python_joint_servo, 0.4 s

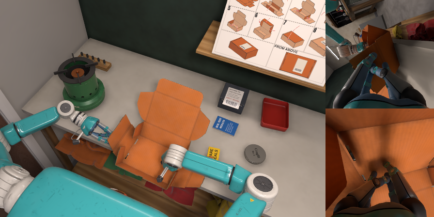R joints 70 39 -77 115 57 -73 57, 419 -61 882, 29 20 -93, 76 55 36, 0, tips 0 22 111, 18 0 130, 0 25 131, -19 0 131. L joints 25 62 -32 105 128 -60 -54, 391 199 946, -4 -92 -38, -36 37 -85, 0, tips 0 -19 113, 18 0 130, 0 -22 130, -18 0 131. Torso joints 455. Base. Camera -75 -228 1945, 56 23 -80, 39 -92 1
right.servo_j([1.228, 0.676, -1.346, 1.999, 0.992, -1.279, 0.997])
right.gripper.move(0.000)
right.move_thumb(0.000, 0.022, 0.111)
right.move_index(0.018, 0.000, 0.130)
right.move_middle(0.000, 0.025, 0.131)
right.move_ring(-0.019, 0.000, 0.131)
left.servo_j([0.434, 1.077, -0.558, 1.830, 2.237, -1.054, -0.941])
left.gripper.move(0.000)
left.move_thumb(0.000, -0.019, 0.113)
left.move_index(0.018, 0.000, 0.130)
left.move_middle(0.000, -0.022, 0.130)
left.move_ring(-0.018, 0.000, 0.131)
torso.move(0.455)
base.move(0.000, 0.000, 0.000)

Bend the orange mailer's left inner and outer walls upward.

right.servo_j([1.213, 0.672, -1.358, 1.977, 0.996, -1.264, 0.983])
right.move_thumb(0.000, 0.023, 0.110)
right.move_index(0.029, 0.000, 0.132)
right.move_middle(0.000, 0.022, 0.129)
right.move_ring(-0.031, 0.000, 0.133)
left.servo_j([0.614, 0.989, -0.642, 1.810, 2.059, -1.050, -0.993])
left.move_thumb(0.000, -0.022, 0.110)
left.move_index(0.019, 0.000, 0.130)
left.move_middle(0.000, -0.020, 0.129)
left.move_ring(-0.017, 0.000, 0.130)
torso.move(0.453)
